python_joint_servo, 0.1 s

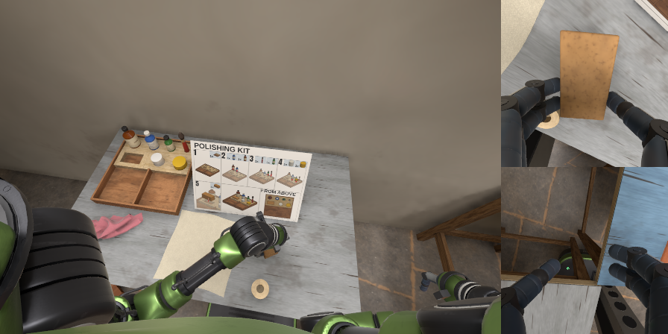R joints 74 -15 133 33 -110 102, 189 -482 161, -13 -13 -98, -95 -26 16, 53, tips 0 -36 146, 12 34 146, -12 34 146. L joints -48 -20 126 8 -66 168, 280 -25 104, 0 -1 -100, 50 -86 0, 45, tips 0 30 145, 12 -31 147, -12 -31 147. Torso joints 696. Base. Camera 99 10 887, 52 8 -85, 16 -99 0
right.servo_j([1.296, -0.260, 2.316, 0.573, -1.912, 1.775])
right.gripper.move(0.053)
right.move_thumb(0.000, -0.036, 0.146)
right.move_index(0.012, 0.034, 0.146)
right.move_middle(-0.012, 0.034, 0.146)
left.servo_j([-0.841, -0.355, 2.193, 0.145, -1.148, 2.929])
left.gripper.move(0.045)
left.move_thumb(0.000, 0.030, 0.145)
left.move_index(0.012, -0.031, 0.147)
left.move_middle(-0.012, -0.031, 0.147)
torso.move(0.696)
base.move(0.000, 0.000, 0.000)

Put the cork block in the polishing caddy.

right.move_index(0.012, 0.035, 0.146)
right.move_middle(-0.012, 0.035, 0.146)
left.servo_j([-0.839, -0.321, 2.311, 0.138, -1.303, 2.950])
left.gripper.move(0.030)
left.move_thumb(0.000, 0.016, 0.142)
left.move_index(0.012, -0.019, 0.144)
left.move_middle(-0.012, -0.019, 0.144)
